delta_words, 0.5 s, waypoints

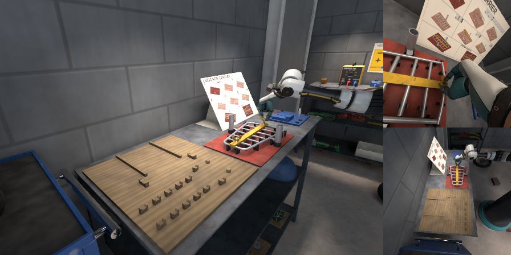R 358 311 932, 0 100 0, -45 0 89, 5, tips 16 32 124, 16 61 126, 7 44 68, -10 42 60, -21 40 55. Base. Camera 393, -1 36 93, 100 2 0

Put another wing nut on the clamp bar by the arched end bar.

R down 18 tipaway 0 close 5t500506499i501494498m500500499r500500500l500500500 B500500500
